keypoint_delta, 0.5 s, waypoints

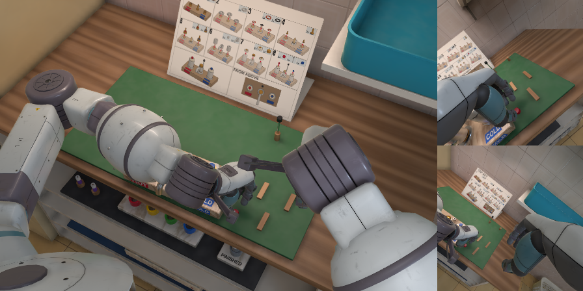R 145 677 419, 1 100 0, 36 0 93, 42, tips 21 27 153, 30 89 155, 5 90 155. L 28 979 556, 0 100 0, -62 0 -79, 21, tips 21 -37 153, 34 -79 154, 9 -79 155. Base. Camera 1043, -1 80 60, 100 1 0

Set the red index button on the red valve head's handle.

R500500500498500495502500504t501500500 L500538500498500497504500504t500500500i500500500m500500500 B500500500
